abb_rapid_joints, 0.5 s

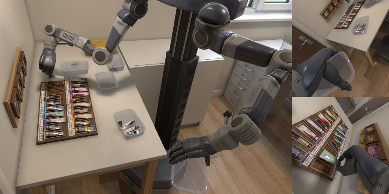R joints 17 41 48 74 9 -105 -115, 473 -449 89, 19 -18 -97, 56 82 -4, 1, tips 16 36 124, 17 59 125, 7 45 62, -10 43 56, -22 41 51. L joints 84 88 -107 77 -49 62 98, 425 418 153, 0 0 -100, -50 87 0, 96, tips 16 17 121, 21 -113 120, 4 -108 124, -12 -110 120, -28 -104 102. Torso joints 666. Base. Camera 919 578 804, -61 -48 -63, -67 74 9
T_ROB_R: MoveAbsJ [17.0,40.5,48.0,73.9,8.6,-105.3,-115.4], vmax, fine, tool0;
T_ROB_R: g_MoveTo 0.8;
T_ROB_R: Set_thumb [16.0,36.0,123.8];
T_ROB_R: Set_index [17.1,58.7,125.3];
T_ROB_R: Set_middle [6.9,44.9,62.5];
T_ROB_R: Set_ring [-9.9,42.5,56.2];
T_ROB_R: Set_little [-21.6,41.2,51.3];
T_ROB_L: MoveAbsJ [84.2,88.0,-107.4,77.5,-49.4,62.1,97.6], vmax, fine, tool0;
T_ROB_L: g_MoveTo 96.0;
T_ROB_L: Set_thumb [16.2,16.6,121.2];
T_ROB_L: Set_index [21.4,-113.1,120.3];
T_ROB_L: Set_middle [4.3,-107.7,124.1];
T_ROB_L: Set_ring [-12.0,-109.8,120.4];
T_ROB_L: Set_little [-27.6,-104.2,102.1];
Set_torso [666.0];
Set_base [0.0,0.0,0.0];

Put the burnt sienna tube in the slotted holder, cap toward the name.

T_ROB_R: MoveAbsJ [21.6,41.2,47.2,65.2,8.3,-99.3,-118.8], vmax, fine, tool0;
T_ROB_R: g_MoveTo 0.0;
T_ROB_R: Set_thumb [17.0,47.0,120.8];
T_ROB_R: Set_index [17.1,47.7,121.3];
T_ROB_R: Set_middle [6.8,44.9,62.4];
T_ROB_R: Set_ring [-10.0,42.8,56.0];
T_ROB_R: Set_little [-21.6,42.2,50.3];
T_ROB_L: Set_thumb [11.1,-15.4,124.2];
T_ROB_L: Set_index [21.1,-81.1,127.4];
T_ROB_L: Set_middle [4.4,-95.6,125.2];
T_ROB_L: Set_ring [-11.0,-96.2,123.5];
T_ROB_L: Set_little [-27.5,-101.9,103.9];
Set_base [-0.1,0.2,0.0];
